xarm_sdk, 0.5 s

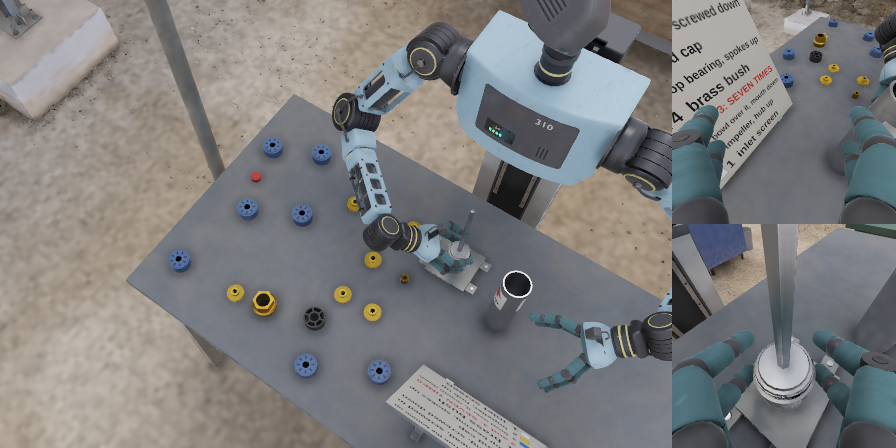R 258 -4 80, -51 70 -50, 81 59 0, 50, tips 19 -33 131, 19 33 131, -19 35 131, -19 -34 131. L 425 254 222, 48 -72 -50, -83 -56 0, 112, tips 19 66 131, 19 -66 131, -19 -66 131, -19 66 131. Base. Camera 923 154 1477, -35 -28 -89, -58 82 -3
right.set_servo_cartesian([258.1, -4.0, 79.8, -180.0, -59.8, 126.4])
right.set_gripper_position(384)
right.move_thumb(18.6, -33.5, 130.9)
right.move_index(18.6, 33.2, 130.8)
right.move_middle(-18.6, 34.6, 131.2)
right.move_ring(-18.6, -34.4, 131.0)
left.set_servo_cartesian([424.7, 253.8, 222.2, 179.9, -60.0, -55.8])
left.set_gripper_position(850)
left.move_thumb(18.6, 66.1, 131.1)
left.move_index(18.6, -66.1, 131.1)
left.move_middle(-18.6, -66.1, 131.0)
left.move_ring(-18.6, 66.1, 131.0)
base.move(0.0, 0.0, 0.0)

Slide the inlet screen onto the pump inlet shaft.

right.set_servo_cartesian([258.0, -4.1, 78.9, -180.0, -59.7, 126.3])
right.set_gripper_position(547)
right.move_thumb(18.6, -44.5, 130.9)
right.move_index(18.6, 44.2, 130.8)
right.move_middle(-18.6, 28.7, 131.2)
right.move_ring(-18.6, -29.5, 131.0)
left.set_servo_cartesian([424.7, 253.9, 222.2, 179.9, -60.0, -55.9])
base.move(-0.2, -0.1, 0.0)
